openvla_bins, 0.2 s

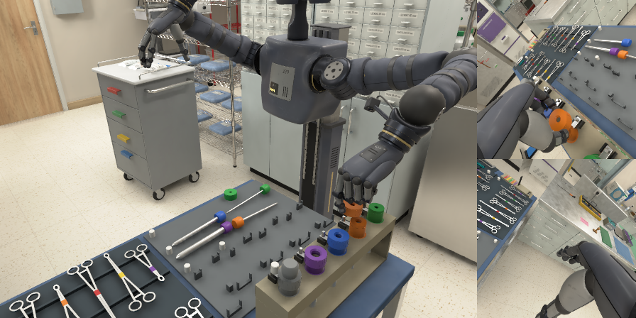R -196 -273 959, 3 89 46, -83 28 -49, 96, tips 15 -12 123, 21 106 124, 4 106 125, -13 107 122, -28 104 102. L 228 90 688, 2 89 46, 93 -19 32, 18, tips 15 -25 124, 16 -71 125, 6 -45 63, -10 -43 56, -22 -41 51. Base. Camera 590, -3 -89 -46

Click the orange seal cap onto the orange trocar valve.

128 128 128 128 128 128 255 128 128 128 128 128 128 128 128 128 128 128 128 128 128 128 136 136 126 128 128 128 7 128 128 128 128 128 128 128 128 128 128 128 128 128 128 128 128 128 128
